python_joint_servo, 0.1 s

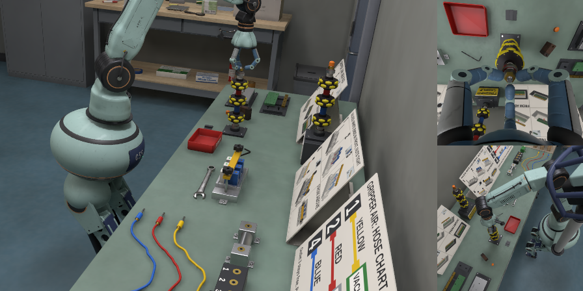R joints -37 12 95 -5 67 -23, 374 278 265, 0 0 -100, 47 88 0, 23, tips 0 -20 132, 17 10 132, -17 10 132. Torso joints 280. Base. Camera 634 -1489 755, -16 89 -42, 97 21 8
arm.servo_j([-0.654, 0.214, 1.658, -0.088, 1.168, -0.395])
arm.gripper.move(0.023)
arm.move_thumb(0.000, -0.020, 0.132)
arm.move_index(0.017, 0.010, 0.132)
arm.move_middle(-0.017, 0.010, 0.132)
torso.move(0.280)
base.move(0.000, 0.000, 0.000)

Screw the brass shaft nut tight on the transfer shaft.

arm.servo_j([-0.654, 0.214, 1.659, -0.089, 1.167, -0.849])
